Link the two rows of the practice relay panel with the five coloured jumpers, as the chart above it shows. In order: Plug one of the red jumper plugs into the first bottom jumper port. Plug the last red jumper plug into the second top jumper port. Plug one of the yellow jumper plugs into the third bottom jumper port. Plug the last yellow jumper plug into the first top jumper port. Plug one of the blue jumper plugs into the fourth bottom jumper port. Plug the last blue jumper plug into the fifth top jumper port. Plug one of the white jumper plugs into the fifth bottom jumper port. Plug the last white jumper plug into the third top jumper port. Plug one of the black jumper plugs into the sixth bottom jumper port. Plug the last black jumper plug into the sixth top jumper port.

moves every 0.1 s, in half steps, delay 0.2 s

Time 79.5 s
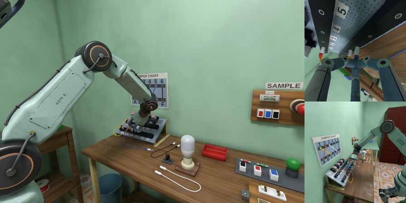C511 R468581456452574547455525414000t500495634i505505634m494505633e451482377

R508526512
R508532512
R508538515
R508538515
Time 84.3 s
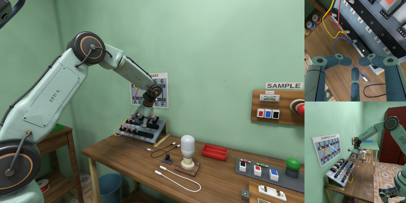C511 R482572444468589532594534500018t500483633i515508633m485509632e447475371

R504510487514438472500
R502510489513438474500
R504510487512438475500
R502512489512438475500
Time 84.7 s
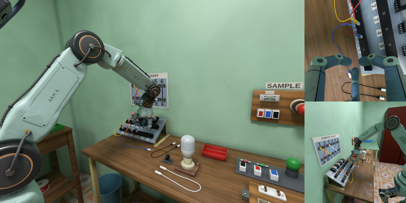C511 R482574442472592528590515541018t500483633i515508633m485509632e446475371

R502512489510438474500
R502512489509436476500
R502512489509436478500
R502512489509436478500
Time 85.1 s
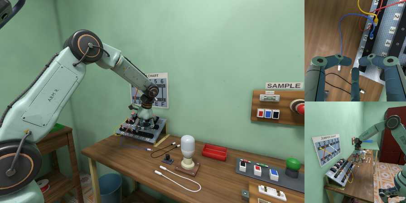C511 R483576439477594523561496579018t500483633i515508633m485509632e445474370

R502512489506436478500
R502514489506436478500
R501514490505436480500
R501512490503434481500
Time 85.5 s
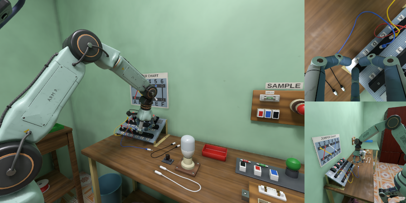C511 R484579436481596519516484597018t500483633i515508633m485509632e444474371

R502512491503434481500
R502514491504434484500
R501514490504434484500
R501514490501434484500
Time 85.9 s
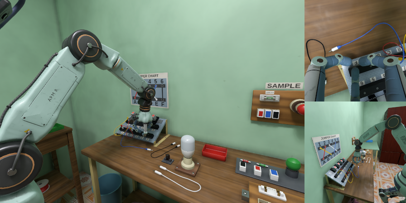C511 R484583434486598513458482589018t500483633i515508633m485509632e444474371

R501514490501434484500
R501514493499436486500
R501514493498434487500
R500516492498434487500
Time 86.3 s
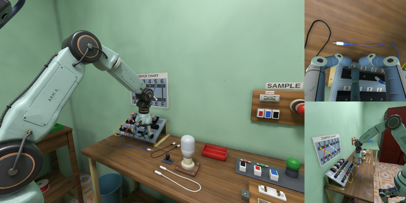C511 R485585432491599509423487562018t500483633i515508633m485509632e443474372

R500516492497434489500
R500516494497434489500
R501518496495436490500
R501516496495442493500
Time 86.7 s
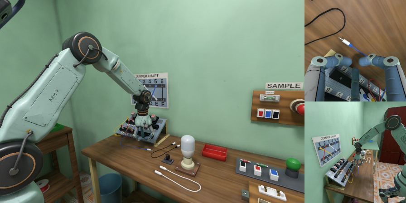C511 R485589430496600504401496516018t500483633i515508633m485509632e443475373

R501512499497452494500
R500510500497466494500
R500506500498482496500
hold
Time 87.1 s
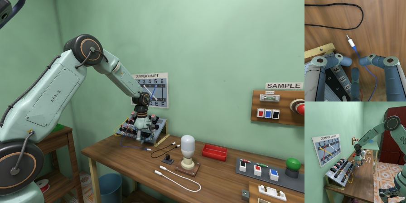C511 R485592429500600500402500480018t500483633i515508633m485509632e443476375

hold
R503516497
R504534496
R504540496
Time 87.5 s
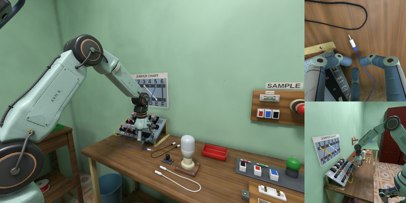C511 R486594429500600500403501477018t500483633i515508633m485509632e444476376

R503538497
R501532499500498500500
R500522500
hold
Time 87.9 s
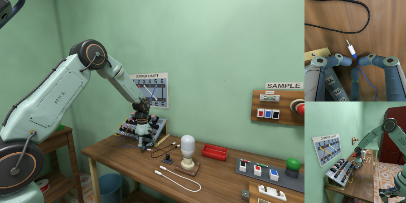C511 R486602428500600500403500477018t500483633i515508633m485509632e446480379

R500502500
R500500500t500505500i496498500m504498500
R500502500
Rt500505500i496498500m504498500
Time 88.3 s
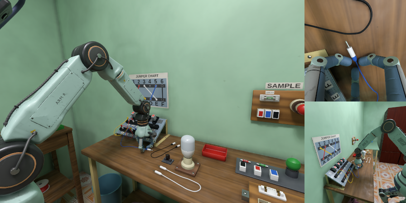C511 R486603428500600500403500477017t500484633i514508633m486508632e447480379

Rt500504500i496497500m504497500
Rt500504500i496497500m504497500
Rt500504500i496497500m504497500
Rt500505500i495497500m505498500
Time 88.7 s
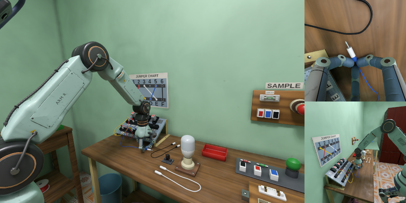C511 R486603428500600500403500477006t500490633i510505633m490505633e447481379

Rt500505500i494497499m505498500
Rt500505500m505497499
Rt500506499i498499498m506496498
Rt500502498i496498497m503498497
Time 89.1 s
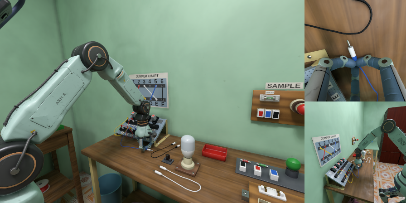C511 R486603428500600500403500477000t500493634i508504635m493504635e447480379

Rt500510493i486492489m513492489
Rt500516486i477487478m522487478
Rt500521480i472484468m527484468
Rt500520482i473485471m525485471
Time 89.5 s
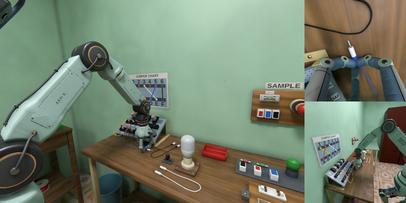C511 R486603428500600500403500477000t500495633i508505634m495504634e447481379

Rt500516486i477487478m521487478
Rt500513490i482489484m517490484
Rt500511492i484491487m515491487
hold
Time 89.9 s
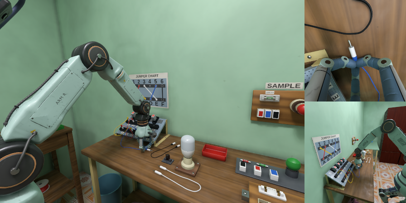C511 R486603428500600500403500477000t500495633i507504634m494504634e447481379

hold
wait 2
R500498500
R500492500500502500500
R500486500501512501500
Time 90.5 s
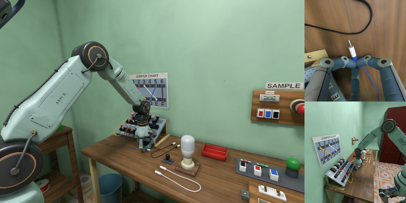C511 R486603428500600500403500477000t500495633i507504634m494504634e447480379

R501482501502526504500
R501478501502540507500
R500474500503552508500
R500470500503560508500
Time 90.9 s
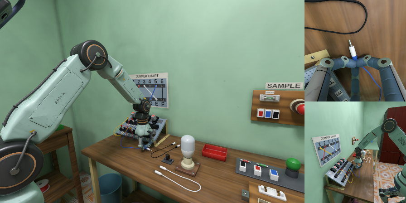C511 R486600429498600501400499490000t500495633i507504634m494504634e446479377

R500468500502564510500t500512490i483490485m516490485
R500466500501564511500t500514489i480489482m518489482
R500466500499564513500t500516487i478488479m521488479
R500468500499564513500t500518485i476486476m523487476
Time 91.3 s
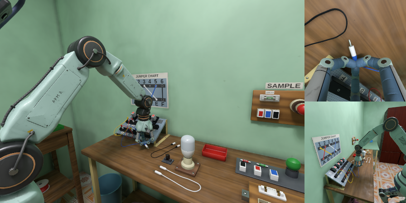C511 R486593429493600505407492536000t500495633i507504634m494503634e445476374

R500468503498564514500t500519482i474485472m524485472
R500466503496564513500t500521481i473484469m526484469
R499468501495564514500
R497468503495564514500
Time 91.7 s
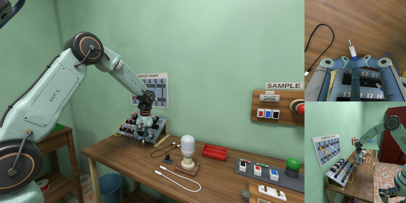C511 R486586429487599508436485576000t500495633i507504634m495504634e445474371

R499468504494564516500
R499468504494564516500
R499468504494564516500
R496468504491562516500
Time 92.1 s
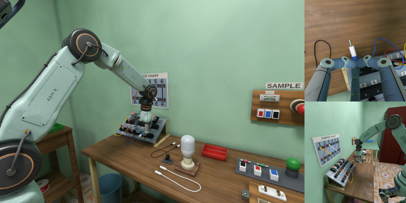C511 R485578430481598511481485597000t500495633i507504634m495504634e444473369

R497468506489562517500
R498468509490562520500
R496470507490564520500
R496470510488564519500
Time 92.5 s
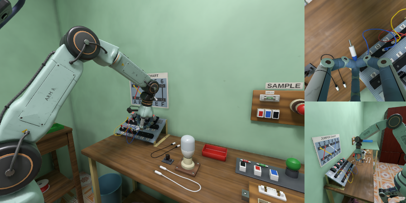C511 R484571431476596515530493595000t500495633i507504634m495504634e444472368

R496470510485562519500
R495470512485560519500
R494472513485560522500
R494474516485560522500
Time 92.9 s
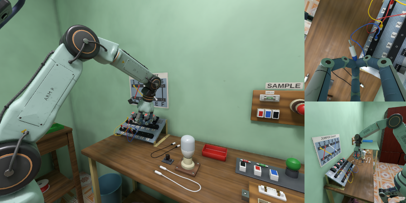C511 R483564434470594518570509570000t500495633i507504634m495504634e444472367

R492476520484560521500
R491480524483560522500
R491484527481560524500
R494492530480560525500
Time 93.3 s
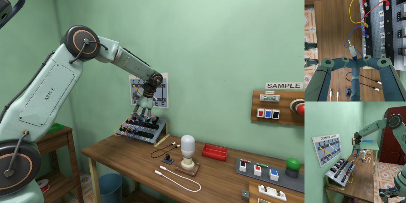C511 R482558438465591522591528530000t500495633i507504634m495504634e445472368

R494500530480558525500
R496508529478556524500
R498514528478556524500
R500520527477556525500
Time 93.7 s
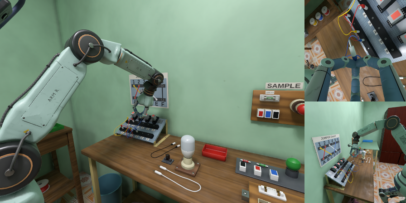C511 R480557444459588525587546483000t500495633i507504634m495504634e447476371

R501522525477556525500
R502526521476556527500
R504526520476556527500
R505528518473556527500
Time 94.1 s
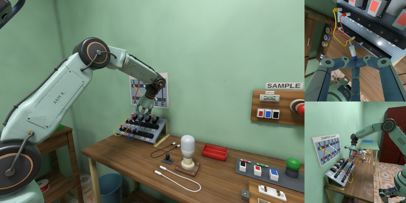C511 R480561450454584527562553442000t500495633i507504634m495504634e451481375

R505528518473554527500
R506528517473554527500
R508528515472552528500
R508524512473548527500
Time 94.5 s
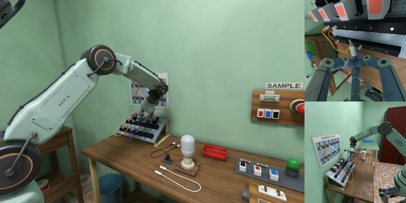C511 R481567454449580531520546414000t500496633i507504634m495504634e456486379

R506522511474544525500
R505516507480536519500
R504510504485524513500
R501506501493514507500t500517484i476486475m523486475
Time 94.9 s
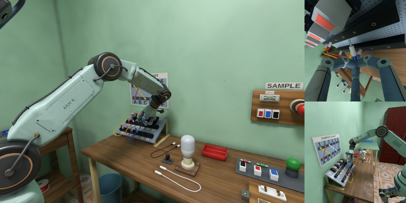C511 R482573457445576533481527406000t500496633i507504634m495504634e459491381

Rt500514488i479488481m519488481
R500498500500500500500t500511492i484491487m514491487
R500498500
hold
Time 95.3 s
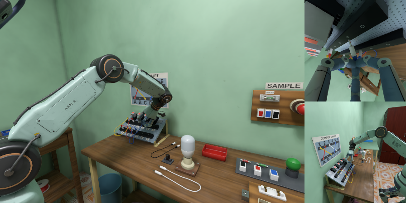C511 R483574457444575535471522407000t500495633i507504634m495504634e460492381

hold
hold
hold
hold
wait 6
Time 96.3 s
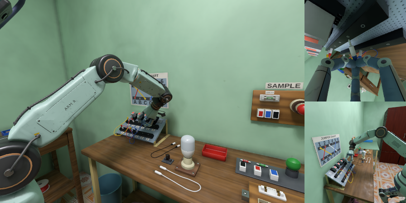C511 R483573457444575534472521407000t500495634i508504634m495504634e460492381

Rt500511491
hold
hold
hold
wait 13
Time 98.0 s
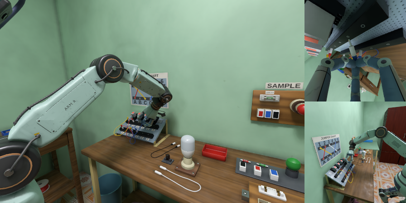C511 R483573457444575534472521407000t500495634i507504634m495504634e460492381

R499504504
R498508509
R496510510
R493508507
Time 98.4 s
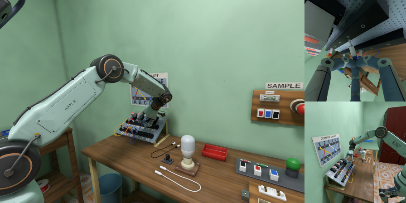C511 R482574458444575534472521407000t500495634i507504634m495504634e460492382

R493506505
R494506503
R496506504
R496506504
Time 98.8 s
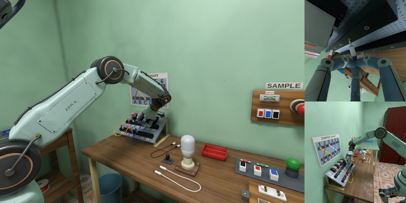C511 R481575460444575534472521407000t500495634i507504634m495504634e459493383

hold
R500502503
R504498504501500499500
R506492503503502497500
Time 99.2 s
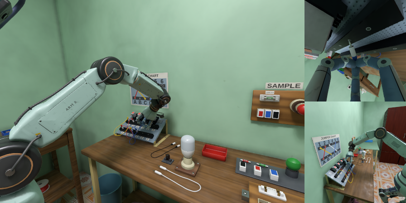C511 R481577460444575534472521407000t500495634i507504634m495504634e459493383

R509486502507504495500
R513484504510504495500t500513489i481490483m517489483
R516482506511504494500t500511491i484491486m515491486
R517486508510504492500t500513489i481489483m517489483
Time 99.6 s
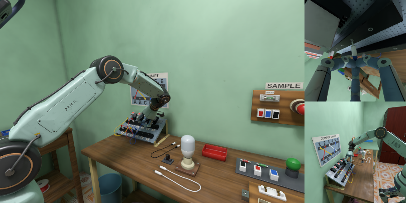C511 R482575461446575538471525408000t500495634i507504634m495504634e459491382

R517490511508504494500t500515487i479488480m519488480
R517492511510506495500t500517485i477487477m521487477
R512498508t500518484i475486474m523485474
R504502504t500520482i473485471m525484471
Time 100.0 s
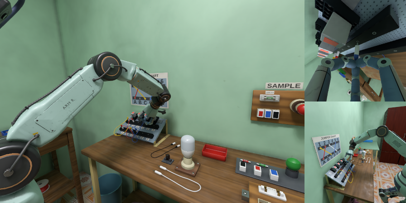C511 R485571463451575545469533411000t500495633i507504634m495504634e458489380

Rt500521481i472484469m526484469
hold
hold
R500504503
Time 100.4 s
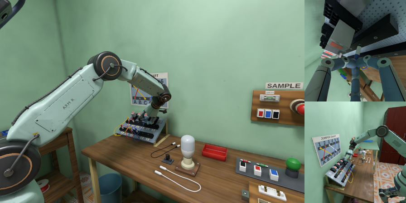C511 R486571463452574547468535412000t500496633i507504634m495504634e458489380

R502508504
R505512507
R505518510
R506522511
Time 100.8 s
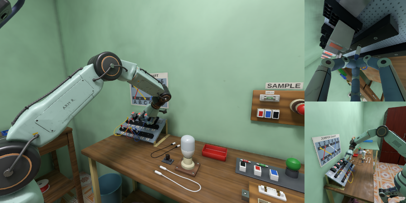C511 R487572464452574547468535412000t500496633i507504634m495504634e459490380

R506524511
R505524513t500520481
R506530517
R506532517
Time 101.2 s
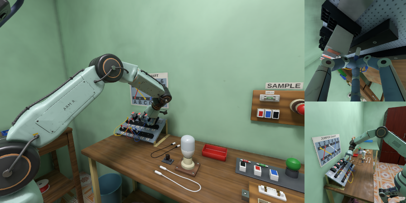C511 R487573464452574547468536412000t500496632i507505633m495505633e460492381

R508532515i473483471m526483471
R505526513t500519483
R503516508
R500508506
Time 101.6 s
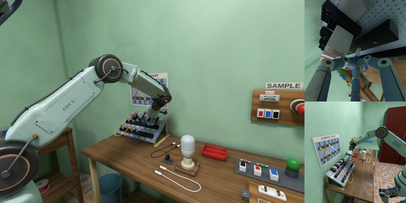C511 R487573464453574547468536412000t500496632i507505633m495505633e460492381

R497500503
R497496500
R497494500t500520482i473484470
R497496500t500520481m526484469
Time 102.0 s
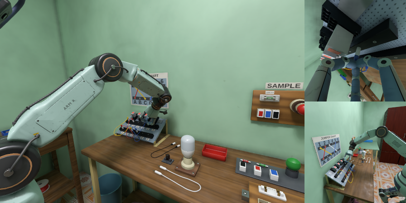C511 R487573464453574547468535412000t500496633i507505634m495504634e459490381

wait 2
Rt500519482i473484471m525484471
Rt500511488i481489481m517489481
Rt500498497i496497494m503497494
Rt500490500i505502499m494502499
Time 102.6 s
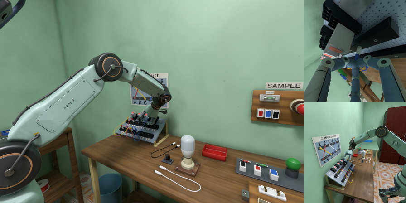C511 R487572464452574547468535412000t500496633i507505634m495504634e459490381

Rt500490500i505504499m492504499
Rt500491501i505504499m492504500
Rt500497501i503503500m496502501
Ri501501500
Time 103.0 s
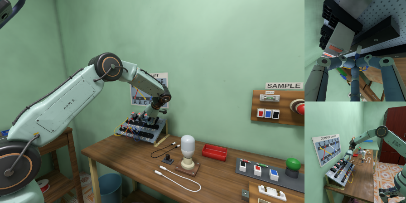C511 R487572464452574547468535412012t500485632i512507632m489507632e459490380

R501500499t500498500i502501501m498501501
R503496497m498501500
R507492493
R513488485
